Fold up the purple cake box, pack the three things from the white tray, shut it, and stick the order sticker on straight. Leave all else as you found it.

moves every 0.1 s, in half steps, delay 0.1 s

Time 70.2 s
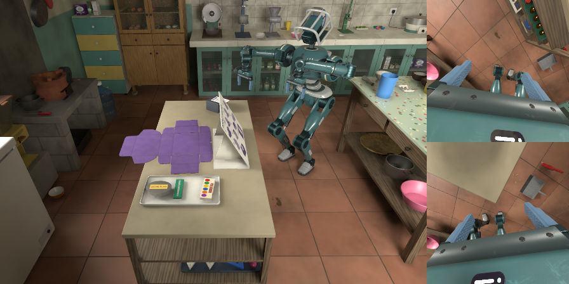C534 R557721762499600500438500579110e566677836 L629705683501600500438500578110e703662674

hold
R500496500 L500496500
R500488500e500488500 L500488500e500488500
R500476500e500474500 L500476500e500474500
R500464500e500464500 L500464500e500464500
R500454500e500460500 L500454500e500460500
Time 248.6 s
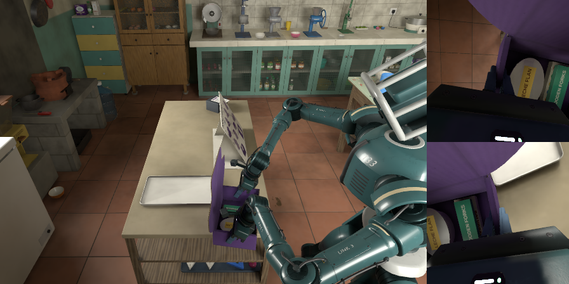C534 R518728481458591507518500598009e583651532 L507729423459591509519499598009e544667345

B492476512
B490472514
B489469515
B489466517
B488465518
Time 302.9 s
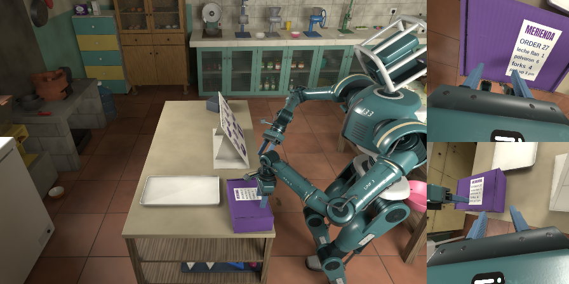C534 R551707524447571453467534588050e614672616 L543725468491600499492500600060e597685413

L526440501e485452475
L528440502e485446473
L540446502e489448471
L553452502e494448470
L556456503e498452471
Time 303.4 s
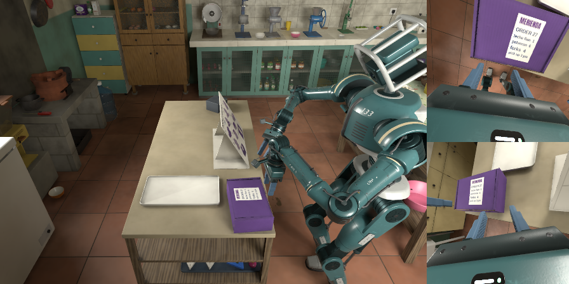C534 R551707524447571453467534588050e614672616 L551708468491600499492500600060e594673407

L554458505e496450477
L532476502e496466489
L510492500
hold
hold
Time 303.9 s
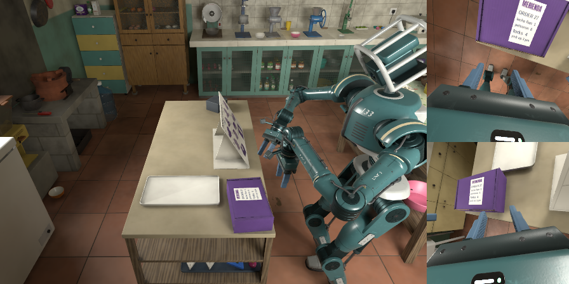C534 R552707524447571453467534588050e614672616 L562700469491600499492500600060e593663402

hold
hold
hold
hold
hold
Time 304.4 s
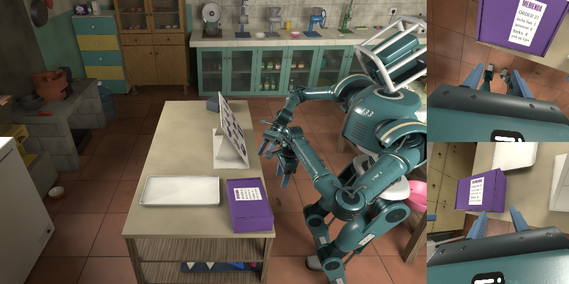C534 R552707524447571453467534588050e614672616 L561700469491600499492500600060e593663402

hold
hold
hold
hold
hold
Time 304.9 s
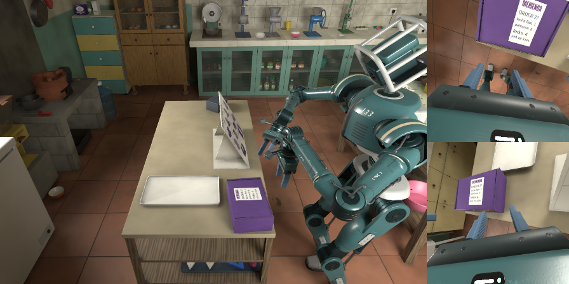C534 R552707524447571453467534588050e614672616 L561700469491600499492500600060e593663402

done
